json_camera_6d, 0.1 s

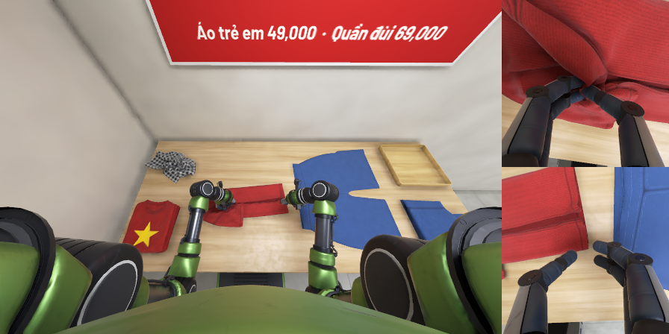R 192 173 801, 0 38 93, 100 -1 0, 22, tips 0 -20 146, 12 19 147, -12 19 147. L -127 202 869, 0 54 84, 98 -16 10, 0, tips 0 4 140, 12 -8 144, -12 -8 144. Base. Head 0 57. Camera 1678, 0 -54 -84
{"right": {"position": [0.192, 0.173, 0.801], "rotation": [-0.009, -0.926, 0.378, 1.000, -0.008, 0.003], "gripper": 0.022, "thumb": [0.000, -0.020, 0.146], "index": [0.012, 0.019, 0.147], "middle": [-0.012, 0.019, 0.147]}, "left": {"position": [-0.127, 0.202, 0.869], "rotation": [-0.187, -0.827, 0.531, 0.982, -0.156, 0.103], "gripper": 0.000, "thumb": [0.000, 0.004, 0.140], "index": [0.012, -0.008, 0.144], "middle": [-0.012, -0.008, 0.144]}, "base": [0.000, 0.000, 0.000], "head": [0.000, 1.001]}

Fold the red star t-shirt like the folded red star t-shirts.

{"right": {"position": [0.192, 0.173, 0.801], "rotation": [-0.009, -0.926, 0.378, 1.000, -0.008, 0.003], "gripper": 0.022, "thumb": [0.000, -0.020, 0.146], "index": [0.012, 0.019, 0.147], "middle": [-0.012, 0.019, 0.147]}, "left": {"position": [-0.122, 0.197, 0.873], "rotation": [-0.187, -0.827, 0.530, 0.982, -0.157, 0.102], "gripper": 0.000, "thumb": [0.000, 0.000, 0.138], "index": [0.012, -0.002, 0.141], "middle": [-0.012, -0.002, 0.141]}, "base": [0.000, 0.000, 0.000], "head": [0.000, 1.001]}
